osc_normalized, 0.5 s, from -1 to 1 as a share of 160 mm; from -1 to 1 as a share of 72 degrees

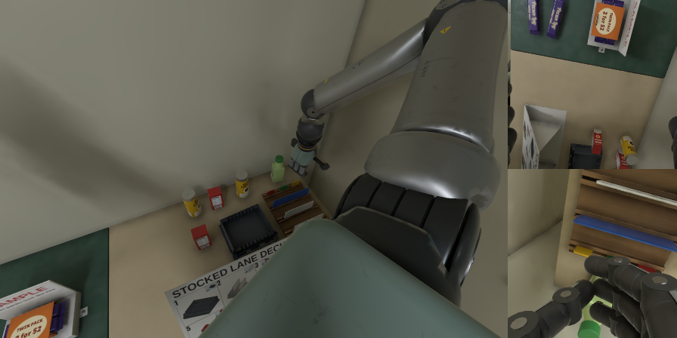R 362 -578 202, 8 -20 -98, 6 98 -19, 0, tips 0 -7 144, 23 3 145, 0 7 148, -23 3 146. L 541 241 517, 0 0 -100, 97 -26 0, 126, tips 0 76 145, 23 -74 147, 0 -74 147, -23 -74 147. Base. Head -46 47. Camera 110 -59 799, 47 -48 -74, -72 -70 0

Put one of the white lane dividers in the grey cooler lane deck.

[-0.261, -0.196, -0.007, 0.005, 0.051, 0.105, 1.00, 0.000, 0.000, 0.000, 0.000, 0.000, 0.000, 0.000, 0.000, 0.000, 0.000, 0.000, 0.000, 0.000, 0.000, 0.000, 0.000, 0.000, 0.000, -1.00, 0.000, 0.000, 0.000, 0.000, 0.000, 0.000, 0.000, 0.000, 0.000, 0.000, 0.000, 0.000, 0.000, 0.000, 0.000, 0.000, 0.000]
